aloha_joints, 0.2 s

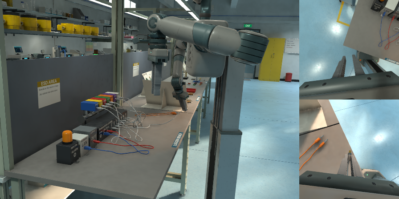R joints 35 89 -116 128 33 -64 -154, 35 -562 894, -35 -31 -88, -67 74 0, 13. L joints 129 99 -117 134 -86 103 -132, 333 496 1219, 0 0 -100, 20 -98 0, 27. Torso joints 922. Base. Camera 392 1532 1405, -3 -98 -21, -100 3 4
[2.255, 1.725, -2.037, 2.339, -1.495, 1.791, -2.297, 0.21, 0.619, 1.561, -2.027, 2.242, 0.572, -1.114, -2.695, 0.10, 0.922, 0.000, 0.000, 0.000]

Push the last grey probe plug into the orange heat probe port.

[2.255, 1.725, -2.037, 2.339, -1.495, 1.791, -2.297, 0.21, 0.694, 1.615, -1.932, 2.192, 0.886, -1.069, -2.688, 0.00, 0.922, 0.000, 0.000, 0.000]
